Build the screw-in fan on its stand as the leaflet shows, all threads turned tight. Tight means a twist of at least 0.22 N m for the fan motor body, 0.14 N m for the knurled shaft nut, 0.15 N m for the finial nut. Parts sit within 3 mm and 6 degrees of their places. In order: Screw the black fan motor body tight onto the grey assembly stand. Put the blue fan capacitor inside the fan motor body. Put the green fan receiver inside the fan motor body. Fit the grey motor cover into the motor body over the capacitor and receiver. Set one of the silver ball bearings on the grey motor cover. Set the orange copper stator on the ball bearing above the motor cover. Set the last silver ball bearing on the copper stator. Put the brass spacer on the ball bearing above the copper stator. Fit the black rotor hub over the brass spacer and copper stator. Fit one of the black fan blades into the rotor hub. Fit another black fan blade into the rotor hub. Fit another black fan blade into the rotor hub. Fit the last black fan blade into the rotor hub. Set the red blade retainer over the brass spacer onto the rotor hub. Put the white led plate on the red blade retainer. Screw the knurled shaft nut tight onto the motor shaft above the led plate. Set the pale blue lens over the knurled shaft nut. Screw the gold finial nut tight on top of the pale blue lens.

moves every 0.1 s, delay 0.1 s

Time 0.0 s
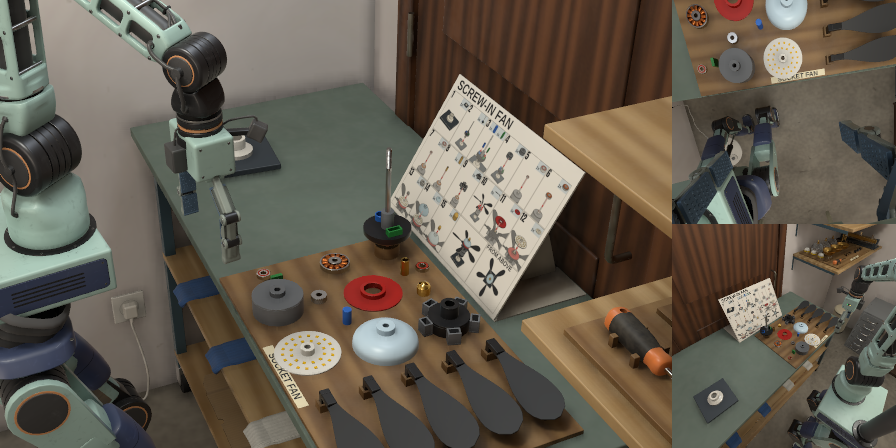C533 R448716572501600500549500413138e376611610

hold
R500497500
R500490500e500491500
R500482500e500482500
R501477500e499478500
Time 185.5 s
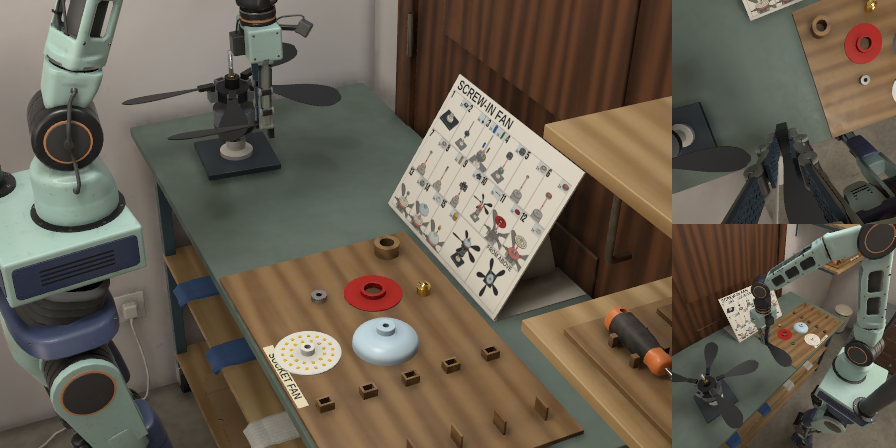C533 R461719681501600498526498404015e419602618

R478483559501524499500
R477483559501524499500
R478483559501524500500
R478483560501524500500
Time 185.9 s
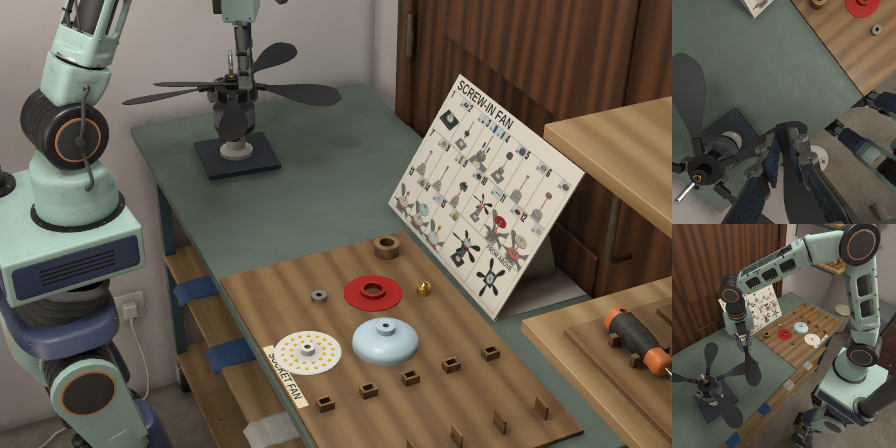C533 R451711707501600497490497401015e422606631

R479484559501524499500
R478483559501524499500
R478483559501524500500
R478484559501523500500
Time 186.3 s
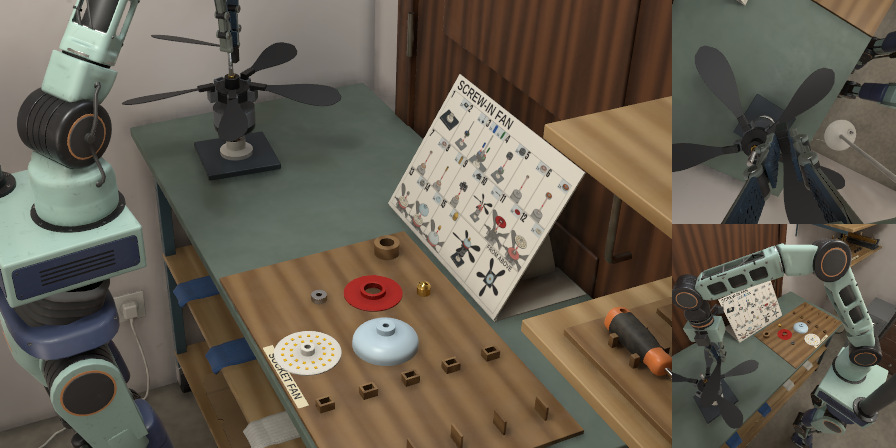C533 R441703733500600497455497411015e422615649

R478488557501523499500
R481502550501520499500
R487516538501515499500
R493525525501510500500
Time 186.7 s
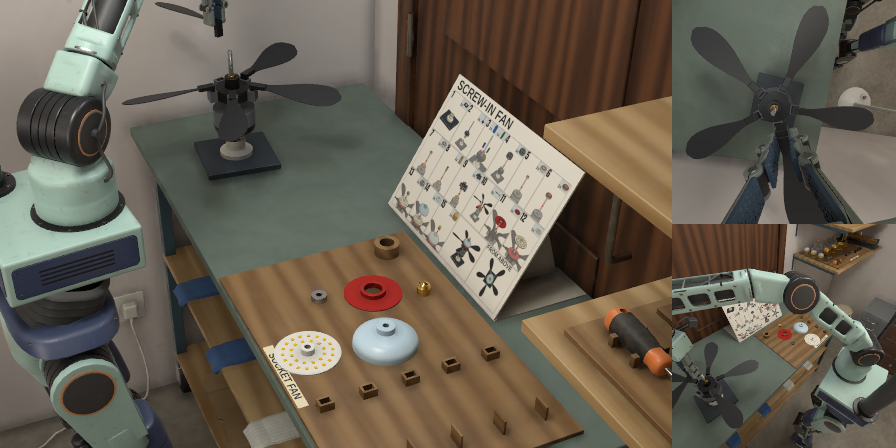C533 R432702756499600497430497429015e418630670

R497529513501505500500e503514509
R500529505e506505500
R500527501
R500527500
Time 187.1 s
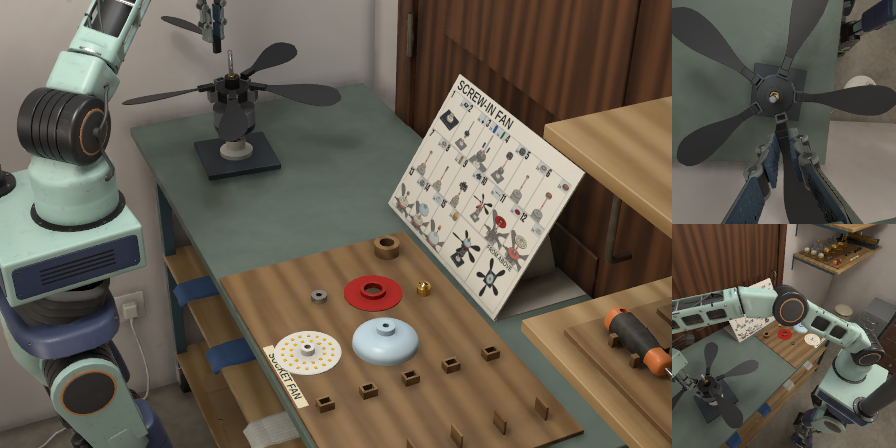C533 R431714761499600497425497434015e417639677

R500526500
R501523500
R501518500
R500511500
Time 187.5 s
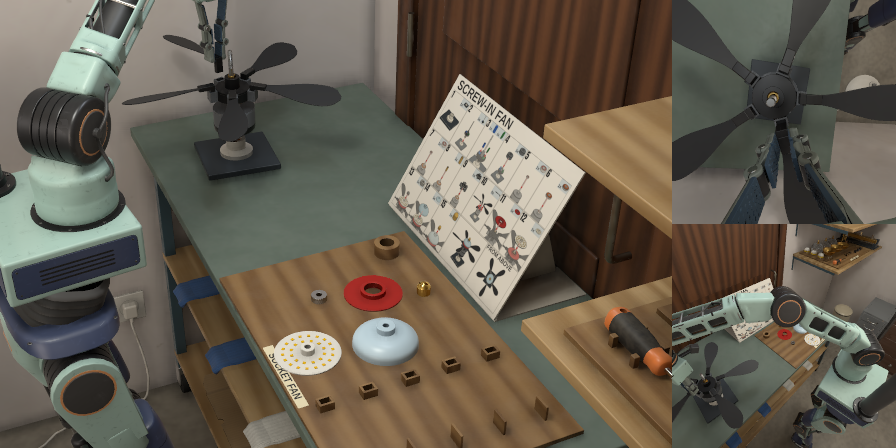C533 R431725761499600497425497434015e418641677

hold
hold
hold
R500501500
R500502500
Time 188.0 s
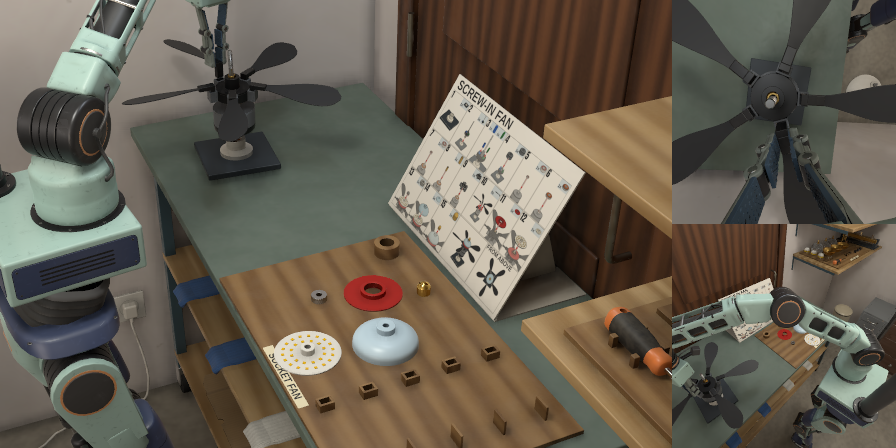C533 R431727761499600497425497434015e419641677

R500504499
R500505499501500500500
R500505500
R500505500
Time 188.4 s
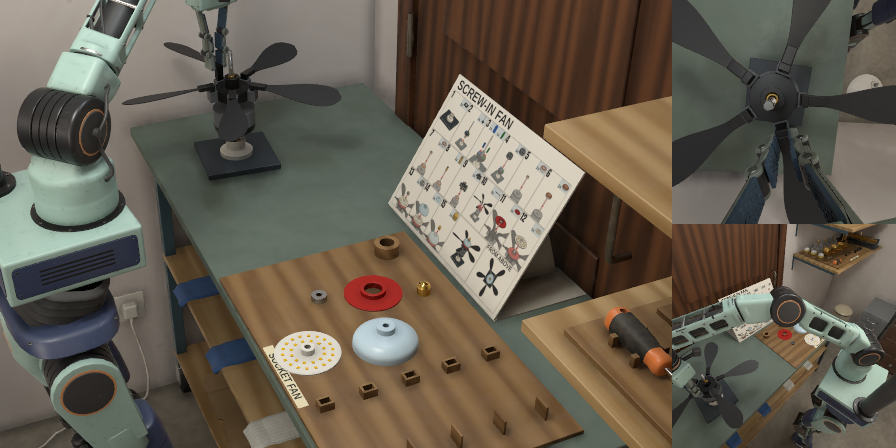C533 R431728761499600498425498434015e419641677

R500507500
R500507500
R500505500
R500505500
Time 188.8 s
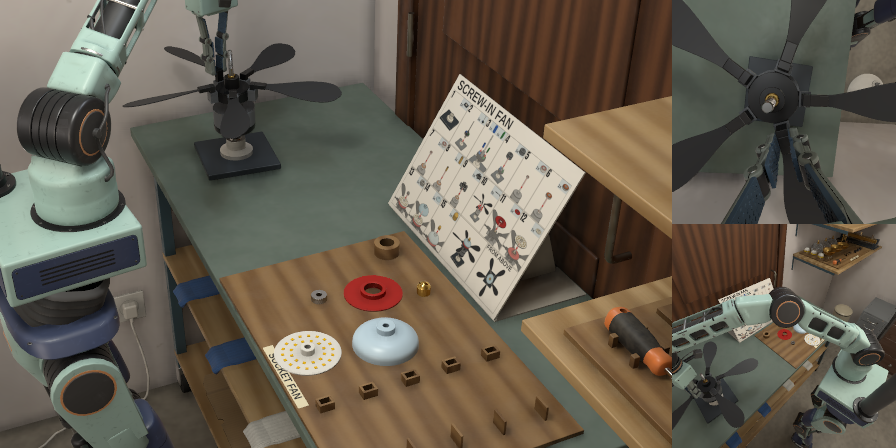C533 R430731761499600498425498434015e419642677

R500505500
R500506500501500500500
R500506500
R500505500
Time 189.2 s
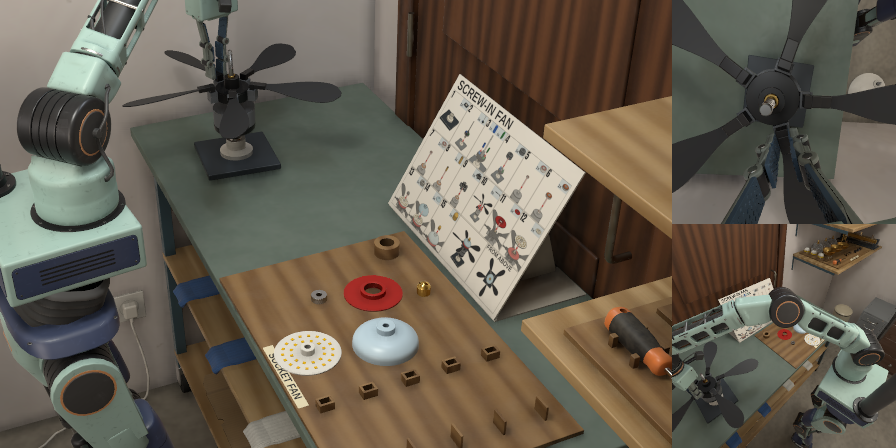C533 R430734761499600499425499434015e419642677

R500504500
R500500500
hold
hold
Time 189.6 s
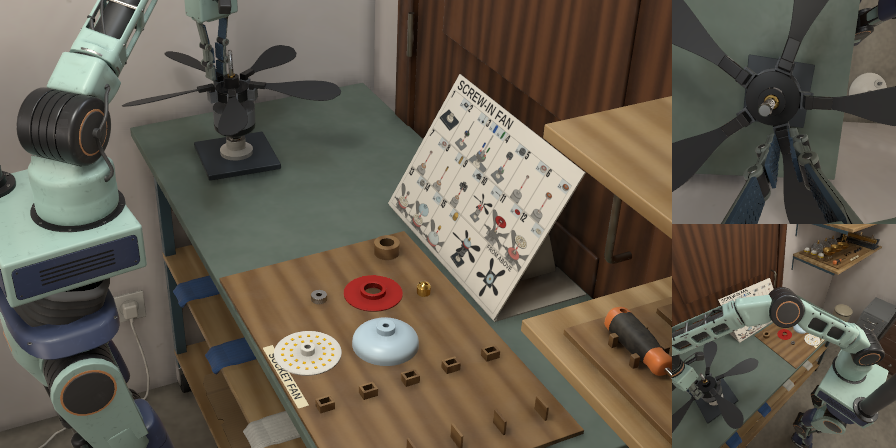C533 R430734761499600499425499434015e419642677

hold
hold
hold
R500500500500500500540
R500501500500500500540
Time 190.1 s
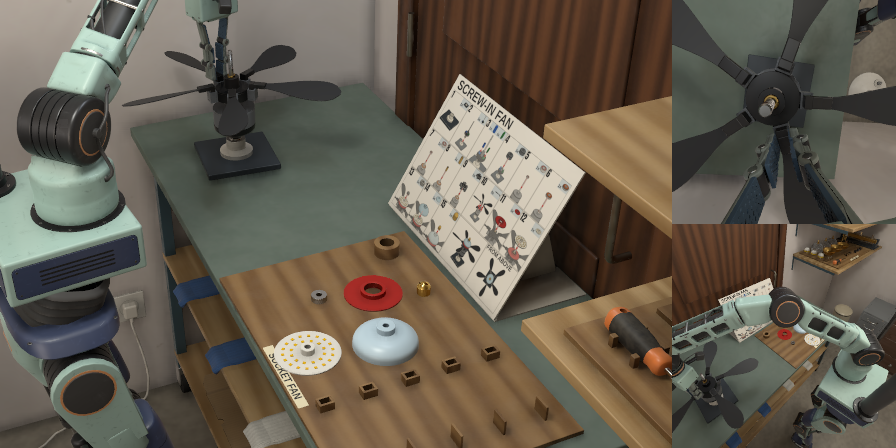C533 R430734761499600499425499434015e419642677

R500501500500500500540
R500500500500500500535
hold
hold
